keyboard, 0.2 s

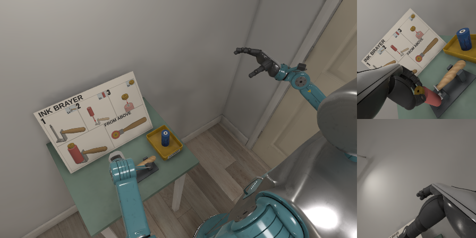R 279 558 695, -94 -4 -33, -32 -19 93, 96, tips 15 -12 123, 21 106 124, 4 106 125. L -170 853 389, -1 100 -2, 53 -1 -85, 19, tips 16 -30 124, 24 -63 125, 6 -64 125. Base. Camera 976, 5 80 60, 100 -6 0

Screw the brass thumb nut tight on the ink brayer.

L> s1 e24 x15 thumb -1 9 4 index 1 -4 2 middle 0 -4 2
